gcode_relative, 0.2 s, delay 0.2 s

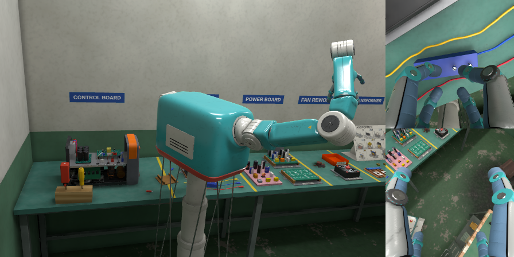R 331 -453 792, 67 9 -74, -31 -87 -38, 126, tips 0 -73 123, 72 0 123, 0 72 123, -72 0 123. L 399 305 92, 2 -2 -100, 99 -13 3, 36, tips 0 25 123, 24 0 123, 0 -25 123, -24 0 123. Base. Camera -954 -1001 1011, 63 70 -32, 76 -65 8

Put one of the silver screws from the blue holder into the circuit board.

T2 G91 G1 X6.8 Y-7.7 Z-5.0 A0.1 B0.1 C-0.1 S36.1
